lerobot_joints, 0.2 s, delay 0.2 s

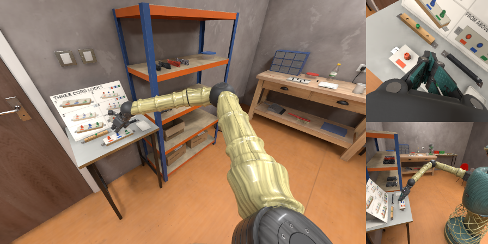R joints 101 42 70 93 -101 -38 28, 938 -139 67, 56 35 -75, 52 -85 0, 0. Torso joints 539. Camera 120 -54 605, 65 -50 -57, -61 -79 0
{"j1.pos": 100.5, "j2.pos": 42.4, "j3.pos": 69.6, "j4.pos": 93.3, "j5.pos": -101.3, "j6.pos": -37.8, "j7.pos": 28.0, "grip.pos": 0, "t1.pos": 539.2}

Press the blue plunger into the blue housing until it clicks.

{"j1.pos": 99.7, "j2.pos": 42.0, "j3.pos": 69.6, "j4.pos": 92.9, "j5.pos": -101.9, "j6.pos": -37.4, "j7.pos": 28.3, "grip.pos": 0, "t1.pos": 539.0}
